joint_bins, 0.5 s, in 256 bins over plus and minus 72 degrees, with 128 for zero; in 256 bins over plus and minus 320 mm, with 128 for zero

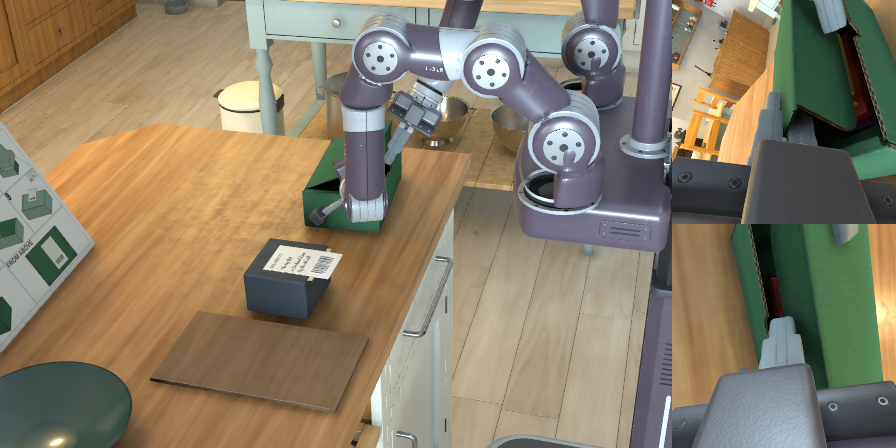R joints -7 1 54 109 -60 -28 -30, 412 -54 97, 41 46 -79, 87 5 49, 0. L joints 7 44 29 106 -73 -77 -68, 462 31 111, 41 -88 -23, -41 4 -91, 8. Torso joints 790. Base. Camera -78 1601 983, 30 -81 -51, -95 -31 -5

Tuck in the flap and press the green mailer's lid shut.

131 120 101 151 103 131 152 1 128 125 134 124 128 128 129 1 128 128 128 128
